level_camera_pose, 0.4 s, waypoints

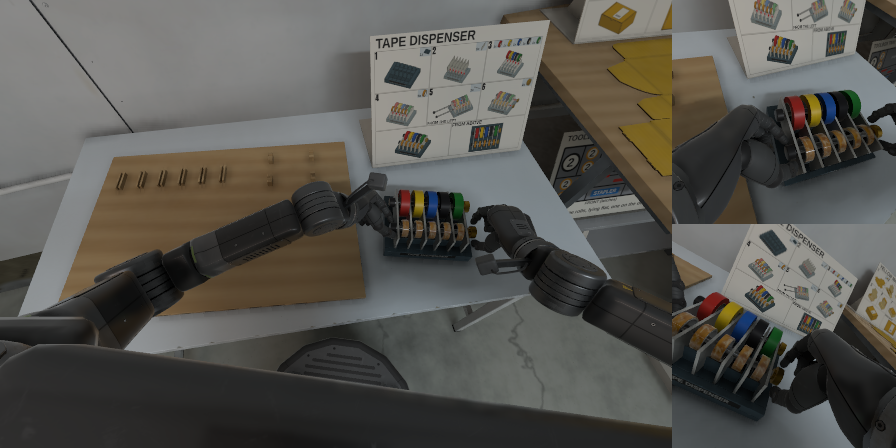R 293 554 302, -11 94 33, 7 -32 94, 19, tips 15 24 124, 15 70 126, 6 44 70, -10 40 62, -21 39 56. L 113 558 319, 65 72 -23, -7 -24 -97, 16, tips 15 -25 124, 16 -69 126, 7 -44 70, -10 -41 61, -22 -40 55. Base. Head 7 58. Camera 621, 0 87 50, 100 1 0
R573639325489594533507468594019t500500500i500500500m500500500r500500500l500500500 L528640330565572477493476403016t500500500i500500500m500500500r500500500l500500500 B500500500 E500500

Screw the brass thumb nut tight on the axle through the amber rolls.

R573639325491575566506434575018i500499500m500500503r500500503l500500503 L528640330563557447494436424015i499500500m499501505r500501505l501501503 E499500
